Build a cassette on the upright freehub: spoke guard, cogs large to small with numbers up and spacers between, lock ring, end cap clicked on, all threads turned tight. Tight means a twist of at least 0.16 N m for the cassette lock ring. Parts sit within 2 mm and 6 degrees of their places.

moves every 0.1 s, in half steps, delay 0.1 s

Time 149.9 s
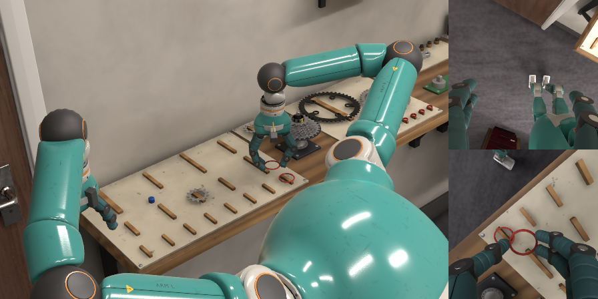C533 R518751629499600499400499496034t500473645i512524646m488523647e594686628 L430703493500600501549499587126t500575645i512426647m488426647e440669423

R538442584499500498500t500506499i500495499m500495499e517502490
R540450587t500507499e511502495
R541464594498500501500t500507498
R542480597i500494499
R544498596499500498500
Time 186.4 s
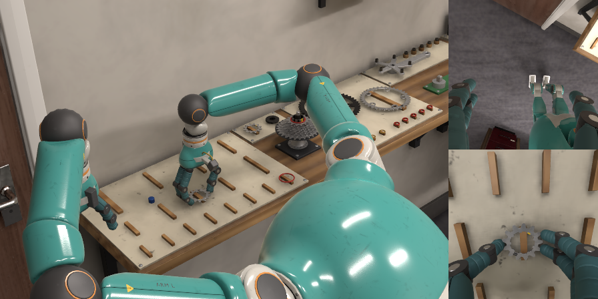C533 R471765615499600499422498437050t500465645i512532647m488531647e542705640 L430703493500600501549499587126t500575645i512426647m488426647e440669423

hold
hold
R500494500
R500486500
R503476503501498502500
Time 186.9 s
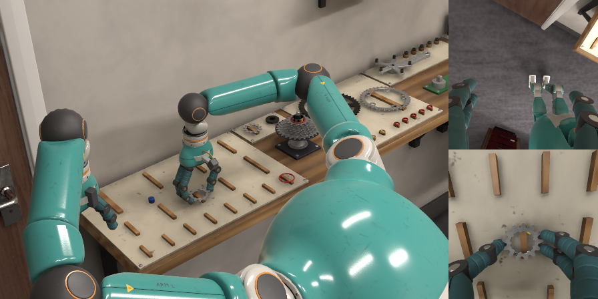C533 R471764615499600499422498437050t500465645i512532647m488531647e542705640 L430703493500600501549499587126t500575645i512426647m488426647e440669423

R511468510500496500500
R531470525500492500500
R550476543500488500500t500506499i500495499m500495499
R566480558497484499500t500500502i500499501m500498501
R548486542499488498500t500502502i500497501m500497501
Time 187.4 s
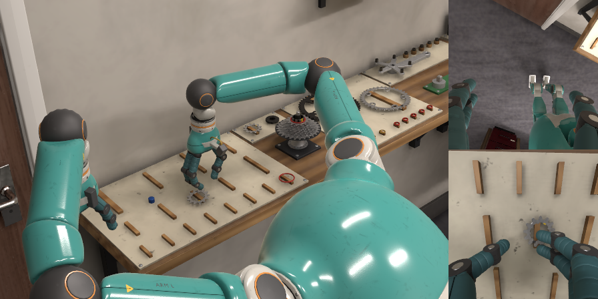C533 R478757620498600499426498433036t500473644i512525646m488526646e550701640 L429703493500600501549499587126t500575645i512426647m488426647e440669422

Rt500502502i500497501m500497501
Rt500504500i500496500m500495500
R497500499500500500500t500505500i500495500m500495500
Rt500505500i500495500m500495500
Rt500505500m500495500
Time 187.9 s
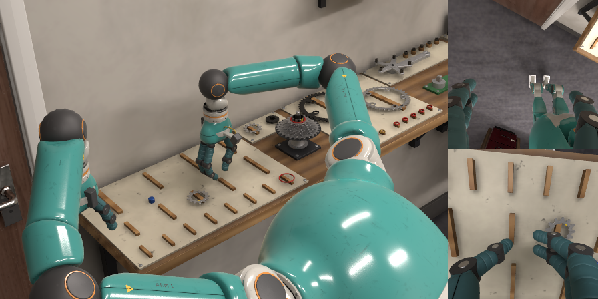C533 R484755625499600498430498429027t500477645i512521646m488520647e557699640 L429703493500600501549499587126t500575645i512426647m488426647e440669422

Rt500505500i500495500m500495500
Rt500505500i500495500m500495500
Rt500505500m500495500
Rt500496500i500505500m500506500
Rt500486500i500515500m500515500
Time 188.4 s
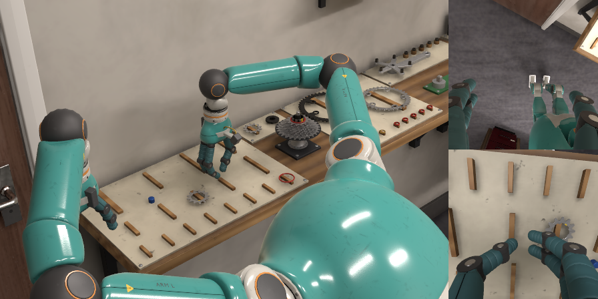C533 R484755625499600498430498429013t500484646i512514646m488514647e557699640 L430703493500600501549499587126t500575645i512426647m488426647e440669423

Rt500477500i500523500m500524500
Rt500479500i500521500m500521500
hold
hold
hold
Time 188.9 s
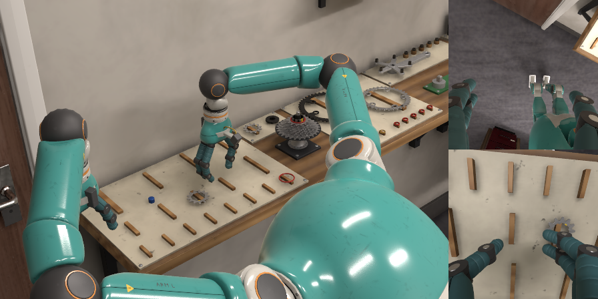C533 R484755625499600498430498429059t500461646i512537647m488537647e557699640 L430703493500600501549499587126t500575645i512426647m488426647e440669423

hold
Rm500501500
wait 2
R484504485t500502500i500498500m500498500
R469508470500498500500t500507499i500495499m500495499
R453514455t500503500i500498500m500498500
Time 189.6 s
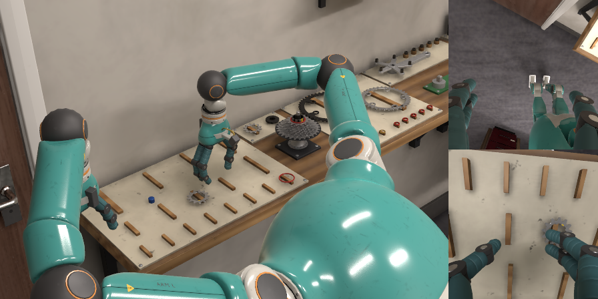C533 R481755623499600498430498428062t500460646i512539646m488539647e556699641 L430703493500600501549499587126t500575645i512426647m488426647e440669423

R448518449502498499500t500508499i500494500m500494500
R459522459t500498500i500501500m500501500
R475522474500498500500i500501500m500501500
R489514490
R497504497
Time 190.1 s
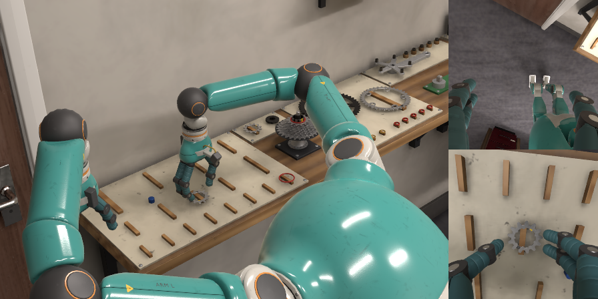C533 R471761613499600499432499427056t500463645i512536646m488536646e542704640 L429703493500600501549499587126t500575645i512426647m488426647e440669423

hold
hold
R500512500
R498522501
R498522501
R501514502
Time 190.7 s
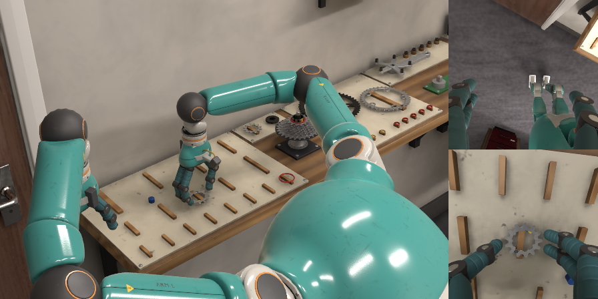C533 R471764613499600499432498427058t500462645i512537646m488537646e541706640 L430703493500600501549499587126t500575645i512426647m488426647e440669423

R504506505
R504502505
R503502503
R500504500
R500504500
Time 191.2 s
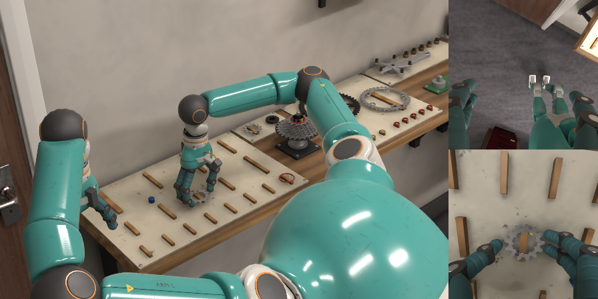C533 R471765614499600499432498427058t500462645i512537646m488537646e542707640 L430703493500600501549499587126t500575645i512426647m488426647e440669422

hold
hold
Rt500505500i500495500m500495500
hold
hold
Rt500505500i500495500m500495500
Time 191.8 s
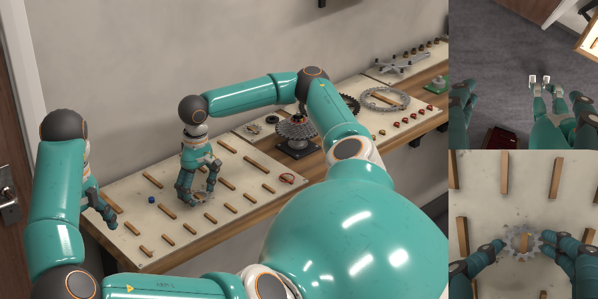C533 R472765614499600499431499427053t500463645i512533646m488533646e542707640 L430703493500600501549499587126t500575645i512426647m488426647e440669423

Rt500500501i500500501m500499500
Rt500503500i500498500m500498500
Rt500507499i500496499m500496499
Rt500509498i500495499m500495499
Rt500510498i500495499m500495499
Rt500509499i500495499m500495499
Ri500494499
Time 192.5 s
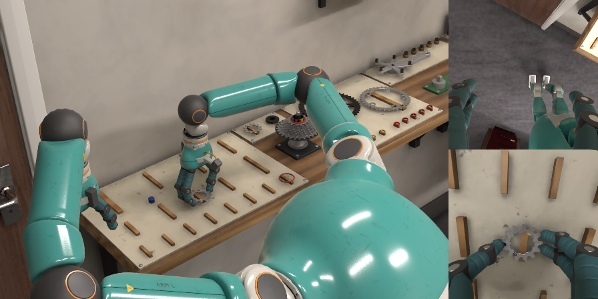C533 R472765614499600499431499427050t500465645i512532646m488532646e542707640 L430703493500600501549499587126t500575645i512426647m488426647e440669423

hold
hold
R499502498
R499500498
R499496498
R500494500
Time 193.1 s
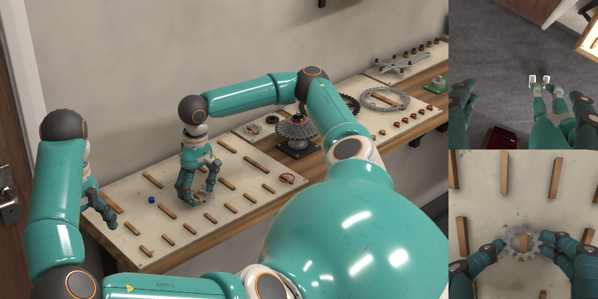C533 R471765614499600499432499427050t500465645i512532646m488531646e542707640 L430703493500600501549499587126t500575645i512426647m488426647e440669423

hold
Rt500507499i500494500m500494500
Rt500505499i500495500m500494500
Rt500503501i500497501m500497501
Ri500500501m500497501
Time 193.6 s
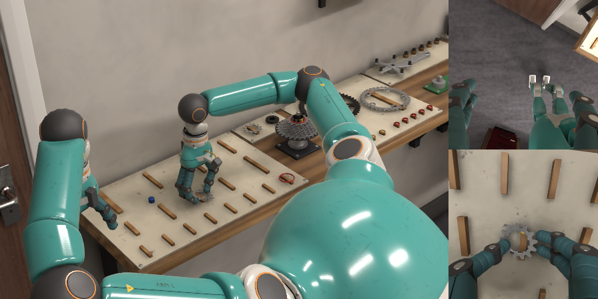C533 R471764614499600499432498427034t500474644i512525646m488525646e542706640 L430703493500600501549499587126t500575645i512426647m488426647e440669423

Rt500502502i500502501m500497501
Rt500503501m500496500
R500500500t500492500i500506500m500508500
Rt500483500i500512500m500517500
Rt500482499m500519499
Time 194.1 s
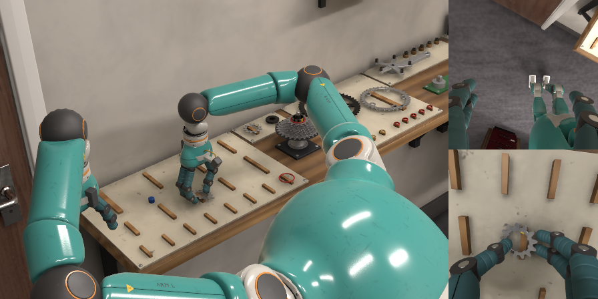C533 R472764614499600499431499427033t500475646i512526647m488523647e542706640 L430703493500600501549499587126t500575645i512426647m488426647e440669423

Rt500491500m500510500
Rt500498500m500502500
Rt500502500m500498500
hold
hold
R501500502500498500500
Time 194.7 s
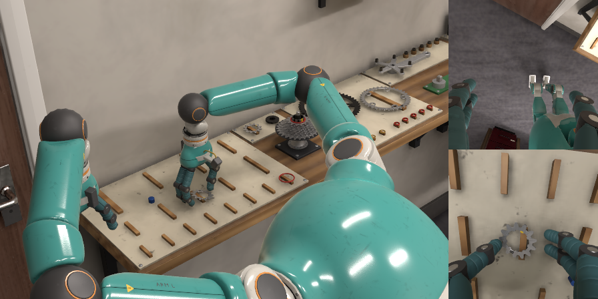C533 R471764614499600499432498427059t500461645i512537647m488538647e542706640 L430703493500600501549499587126t500575645i512426647m488426647e440669423

R501502502500494500500
R503502501500492500500
R503500501500492500500
R503500503500492500500
R503500503500494500500
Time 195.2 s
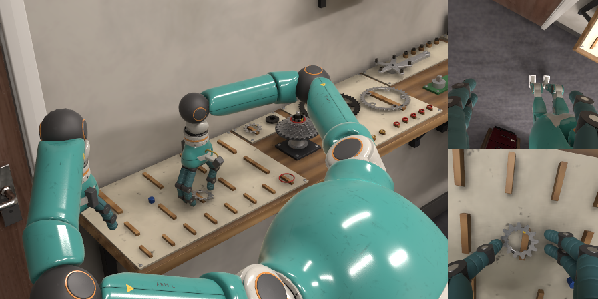C533 R472764614499600499436498423059t500461645i512537647m488538647e543706640 L430703493500600501549499587126t500575645i512426647m488426647e440669423

R503500501500494500500
R503502501500492500500
R501504502500492500500
R501504502
R498504496500498500500
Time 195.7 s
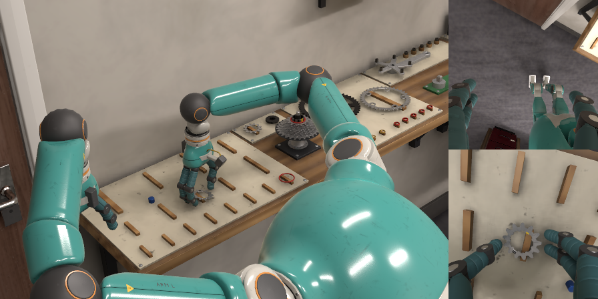C533 R473765615499600498441498419059t500461645i512537647m488538647e543706640 L430703493500600501549499587126t500575645i512426647m488426647e440669423

R494504492
R492502488
R492502488
R492502488
R491502489
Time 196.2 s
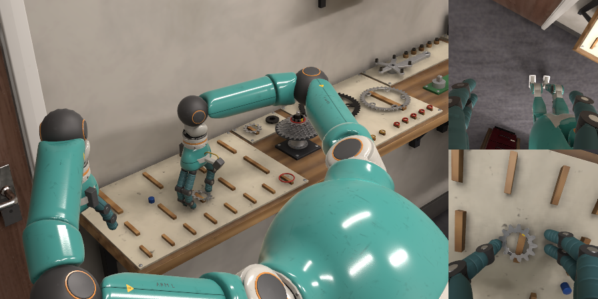C533 R471765613499600499441499419060t500461645i512537647m488538647e541707640 L430703493500600501549499587126t500575645i512426647m488426647e440669423

R494502492
Rt500502500
R503502505
R507500510
R508496512501498502500
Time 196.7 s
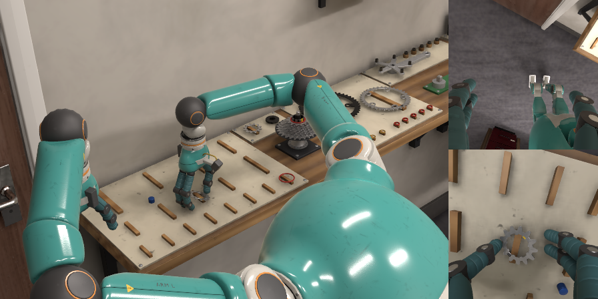C533 R470765612499600499441499419058t500462645i512537647m488538647e540707640 L430703493500600501549499587126t500575645i512426647m488426647e440669423

R507492510501496502500t500498501i500502500m500502500
R505488506500490500500t500497500
R503488503500486500500i500502500
R500490500500486500500
R499494498500484500500
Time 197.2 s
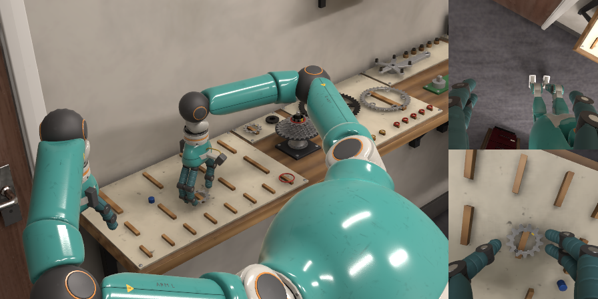C533 R472763614499600499448499415062t500460645i512539647m488539647e542706640 L430703493500600501549499587126t500575645i512426647m488426647e440669423

R499498498500482500500
R500498500500482500500
R500498500500482500500
R500498500500482500500
R500500500500482500500
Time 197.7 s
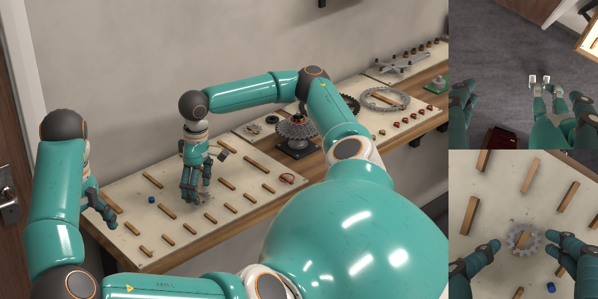C533 R472762613499600499463499407063t500460645i512539647m488539647e542706640 L430703493500600501549499587126t500575645i512426647m488426647e440669423

R500500500500482500500
R500498500500482500500
R500498500500482500500
R500500500500480500500
R500500500500480500500
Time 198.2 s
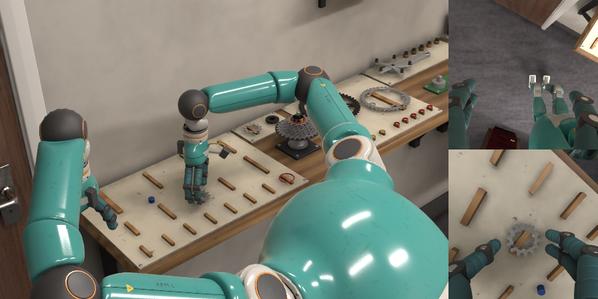C533 R472761613499600499480499402063t500460645i512539647m488539647e542706640 L430703493500600501549499587126t500575645i512426647m488426647e440669423

R500498500500482500500e497494499
R499498498500484500500
R500498500500490500500
hold
hold
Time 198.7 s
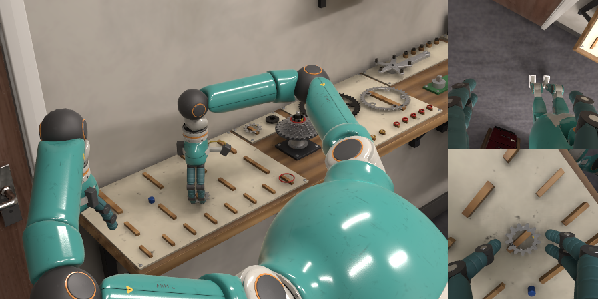C533 R472761613500600499494499400063t500460645i512539647m488539647e542706640 L430703493500600501549499587126t500575645i512426647m488426647e440669423

hold
R497512499500502500500
R496522500
R496522502500502500500
R498516501
hold
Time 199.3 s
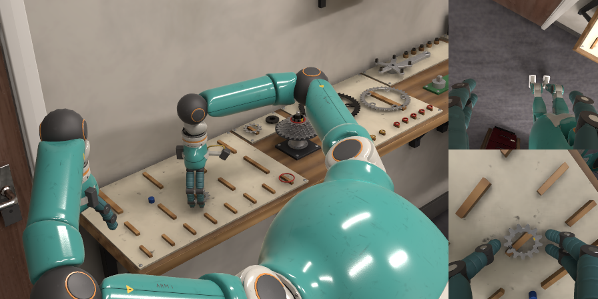C533 R471765614500600499492498400063t500460645i512539647m488539647e541707640 L430703493500600501549499587126t500575645i512426647m488426647e440669423

R500504500
hold
Rt500505500i500495500m500495500
hold
Rm500495500
Rt500505500i500495500m500495500
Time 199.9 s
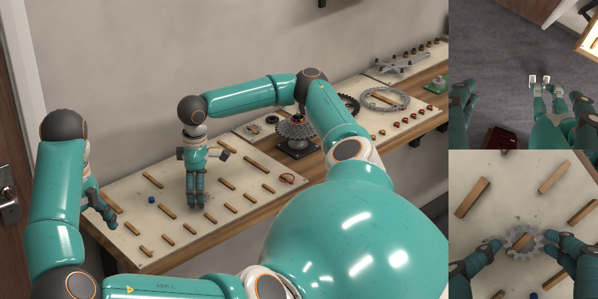C533 R471765614499600499492499400059t500461645i512537647m488536647e541708640 L430703493500600501549499587126t500575645i512426647m488426647e440669423

Rt500505500i500495500m500495500
Ri500495500m500495500
Rt500505500i500495500m500495500
Rt500500501i500495500m500501500
Rt500503500i500498500m500498500
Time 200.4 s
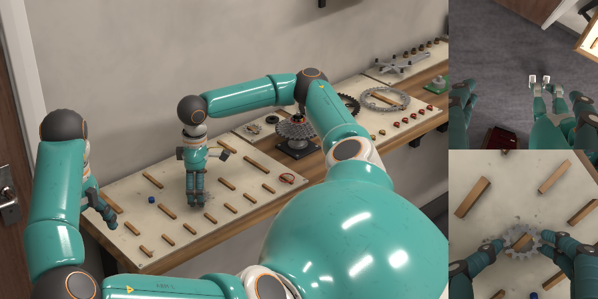C533 R471765614499600499492499400052t500463645i512532647m488531647e541708640 L430703493500600501549499587126t500575645i512426647m488426647e440669423

Rt500506499i500497499m500496499
Rt500508499i500496499m500494499
Ri500495499m500494499
hold
R499502498
R499500498t500508499
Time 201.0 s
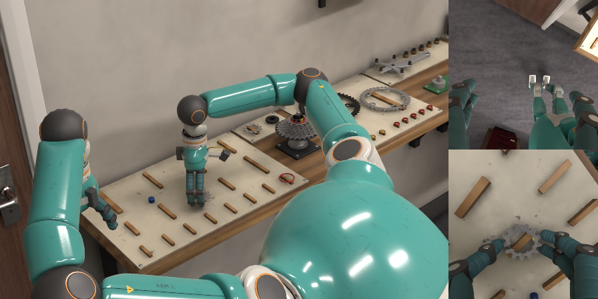C533 R471765614499600499492499400051t500464645i512532647m488530647e541708640 L430703493500600501549499587126t500575645i512426647m488426647e440669423

R499496498
hold
hold
hold
R501502502
R501506502497500499500
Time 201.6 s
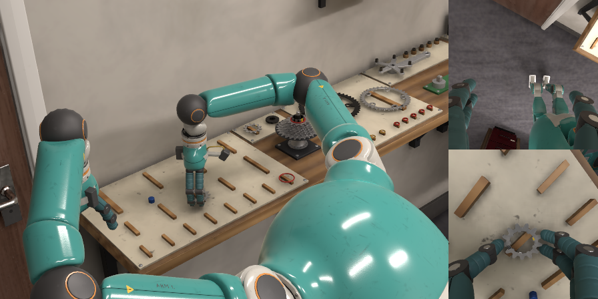C533 R471765613500600499492498400050t500464645i512532647m488530647e541708640 L430703493500600501549499587126t500575645i512426647m488426647e440669423

R500506500
hold
R501506497500500500500
hold
R500504500
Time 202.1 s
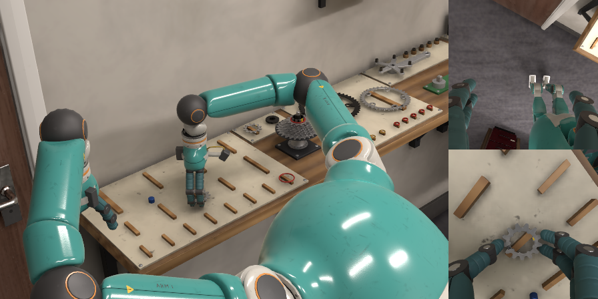C533 R471765614500600498492498400050t500464645i512532647m488531647e541708640 L430703493500600501549499587126t500575645i512426647m488426647e440669423

hold
R500502500
R502500499
R502498499
R500496500
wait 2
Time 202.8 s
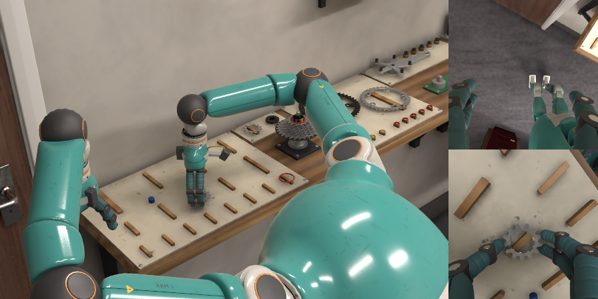C533 R471765614500600498492498400050t500464645i512532647m488531647e541708640 L430703493500600501549499587126t500575645i512426647m488426647e440669423

hold
R499494498
R500486500
R504474505
R513466509500498500500
R531470525500494500500
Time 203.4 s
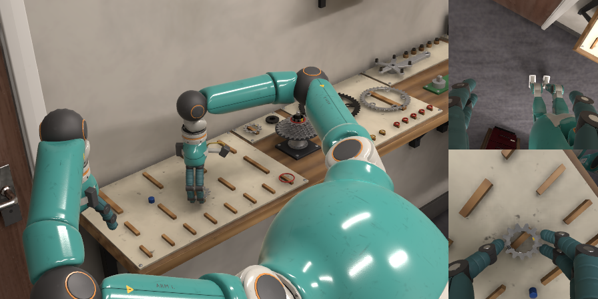C533 R471761614500600498492498400050t500464645i512532647m488531647e542706640 L429703493500600501549499587126t500575645i512426647m488426647e440669423

R551478545500490500500
R567480559502488499500e583468504
R576476564502486499500
R577472566502484499500
R577468566502484499500
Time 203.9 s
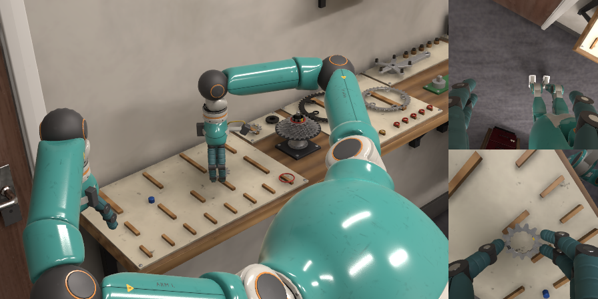C533 R486754626500600498501498400050t500464645i512532647m488531647e559699640 L430703493500600501549499587126t500575645i512426647m488426647e440669422

R576460564500486500500
R573454563500486500500
R572452561502486499500
R570452560502486499500
R573458563502486499500
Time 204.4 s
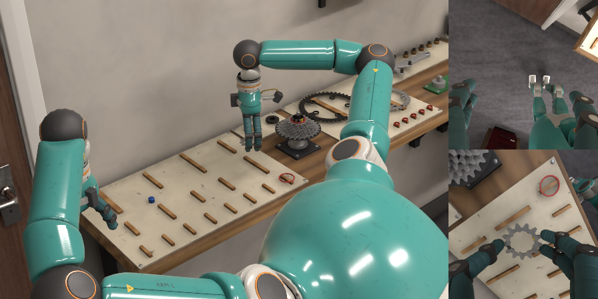C533 R506743644500600499515499401050t500464645i512532647m488531647e580691635 L430703493500600501549499587126t500575645i512426647m488426647e440669422

R577468566502486499500
R577480568502486499500
R577490568502484499500
R576502564502484499500e534492478
R566514558502488499500
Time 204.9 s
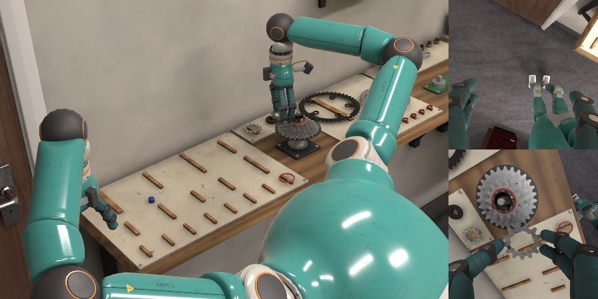C533 R527735661500600500529500404050t500464645i512532647m488531647e593684627 L430703493500600501549499587126t500575645i512426647m488426647e440669422

R541528536502492499500
R516536515
R503524503
R500508500
hold
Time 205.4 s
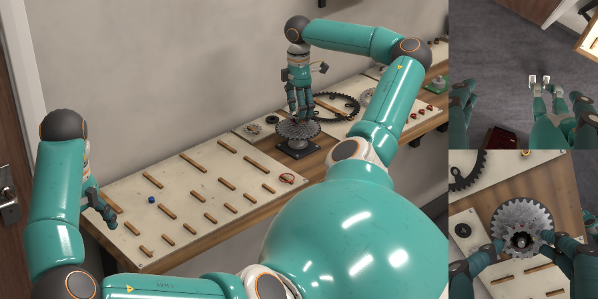C533 R537742670501600501535501406050t500464645i512532647m488531647e597684625 L429703493500600501549499587126t500575645i512426647m488426647e440669423

hold
R500504500
R498510501
R501512502
R500512500t500505499i500496499m500496499
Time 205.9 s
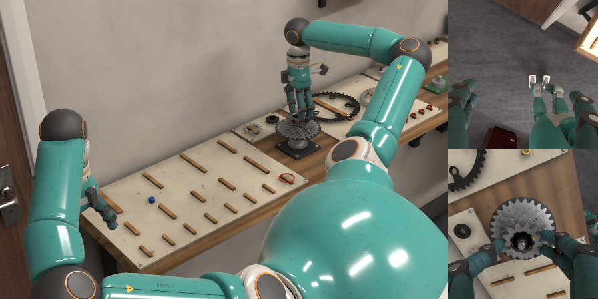C533 R537743670501600501535501406050t500464645i512532647m488531647e597684625 L430703493500600501549499587126t500575645i512426647m488426647e440669423

R500506500t500502500i500499500m500499500
Rt500499500i500501500m500501500
Rt500498500i500502500m500502500
Rt500497500i500503500m500503500
Rt500496500i500504500m500504500
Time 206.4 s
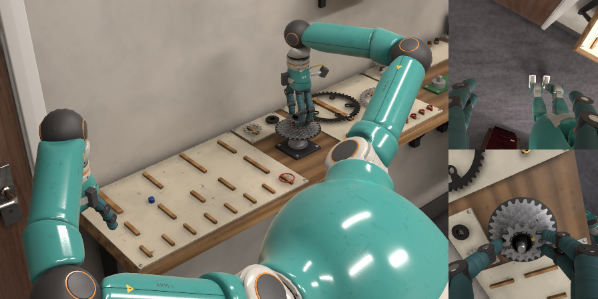C533 R537744670501600501535501406054t500462646i512533647m488532647e597684625 L430703493500600501549499587126t500575645i512426647m488426647e440669423

Rt500497500i500505500m500506500
Rt500499500
Rt500501500i500502500
hold
hold
R500478500
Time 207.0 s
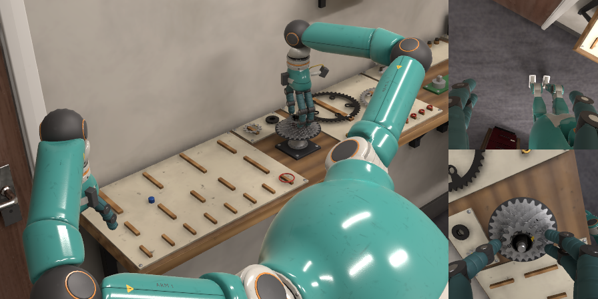C533 R537744670501600501535501406061t500460646i512538647m488538647e597684625 L430703493500600501549499587126t500575645i512426647m488426647e440669423

R499456494500506500500t500504500i500496500m500496500
R493454470500526500500t500505500i500495500m500495500
R486466445498548501500t500505500i500495500m500495500
R482482427498564501500t500501500i500499500m500499500
R480500419498572501500t500507499i500495499m500495499
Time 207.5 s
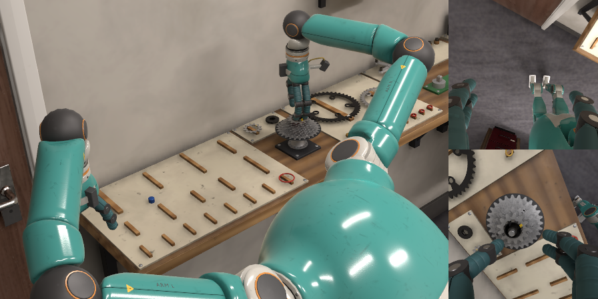C533 R535736664500600501516501401053t500465646i512534647m488534647e598682623 L430703493500600501549499587126t500575645i512426647m488426647e440669423

R479516417498576501500t500503500i500498500m500497500e515494489
R478528420498576501500t500507499i500495499m500495499
R480544423496572502500t500499500i500500501m500499500
R482560427496566502500
R483566435496558502500i500501500
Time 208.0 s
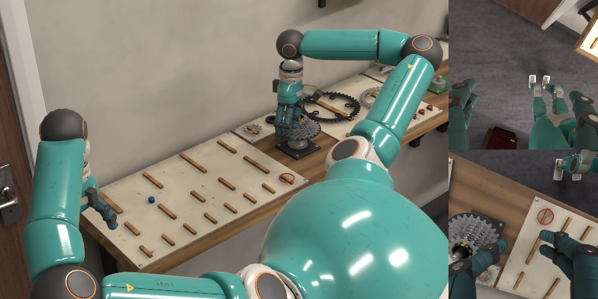C533 R530741642500600501450500413043t500470645i512530646m488530646e601680620 L430703493500600501549499587126t500575645i512426647m488426647e440668422

R485568448498550501500
R491558467498534501500m500501500
R495544485498516501500
R497524495
hold
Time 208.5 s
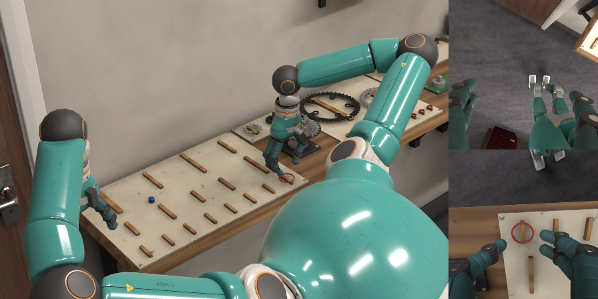C533 R526757630499600500422499438046t500468645i512531646m488531646e599680622 L429703493500600501549499587126t500575645i512426647m488426647e440668422

hold
hold
R503518501
R503534503
R503534501
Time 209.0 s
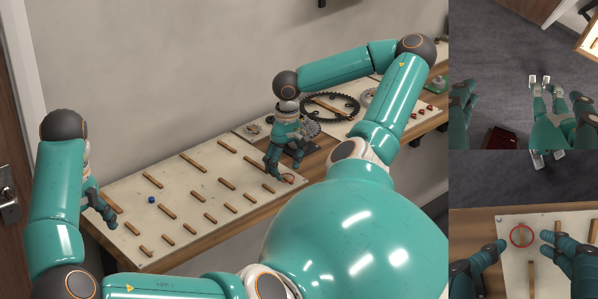C533 R527761630499600499422499438047t500468645i512531646m488531646e598680622 L430703493500600501549499587126t500575645i512426647m488426647e440668422

R500524500
R500512500
hold
Rt500503500i500496500m500496500
Rt500504500
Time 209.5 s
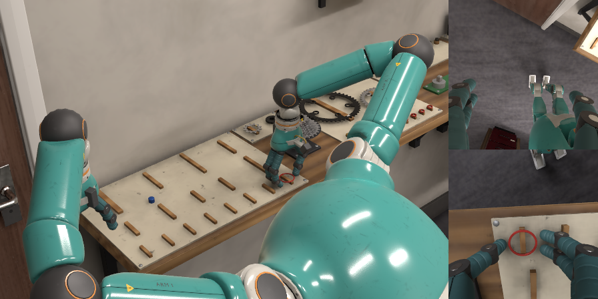C533 R527765630499600499422499438047t500468645i512531646m488531646e597681623 L430703493500600501549499587126t500575645i512426647m488426647e440668422

Ri500495500m500496500
Rt500504500i500496500m500496500
Rt500504500i500496500m500496500
Rt500504500i500496500m500496500
Rt500499500i500496500m500496500
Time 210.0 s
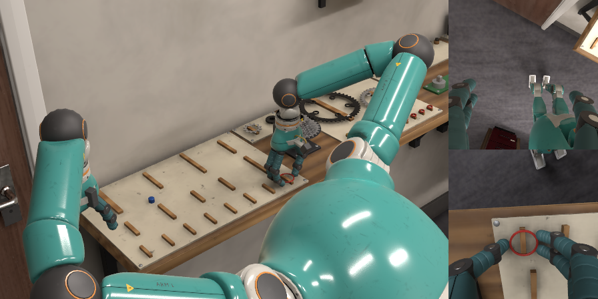C533 R527765630499600499422499438036t500472645i512525646m488525646e597681623 L430703493500600501549499587126t500575645i512426647m488426647e440668422

Rt500501500i500499500m500499500
Rt500504499i500498499m500498499
R500502500t500508498i500496499m500497499
hold
R500498500m500496499
R500494500i500495499
Rm500495499
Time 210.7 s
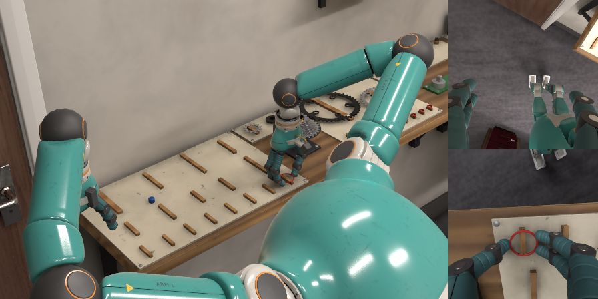C533 R527765630499600499422499438034t500473645i512524646m488524646e597680623 L430703493500600501549499587126t500575645i512426647m488426647e440668422

hold
hold
R499476503
R502450508
R507434525e517496485
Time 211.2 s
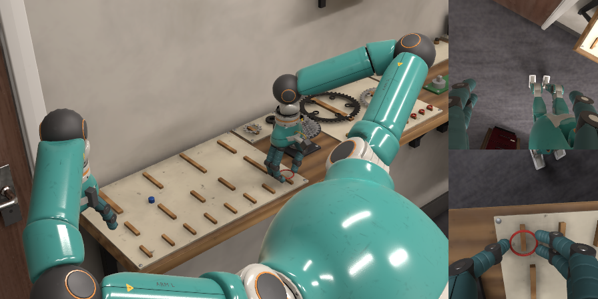C533 R527761630499600499422499438034t500473645i512524646m488524646e598680623 L429703493500600501549499587126t500575645i512426647m488426647e440668422

R512426545e518500487
R515426557
R518428562
R519438570497500499500
R521450579
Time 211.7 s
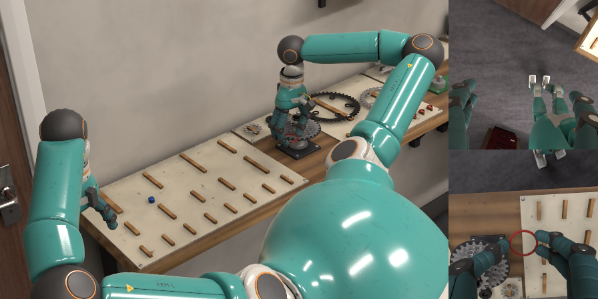C533 R531741644499600499421498438034t500473645i512524646m488524646e602679619 L430703493500600501549499587126t500575645i512426647m488426647e440669422

R522470587
R524488590500500500500
R521506585
R518520573
R512530545
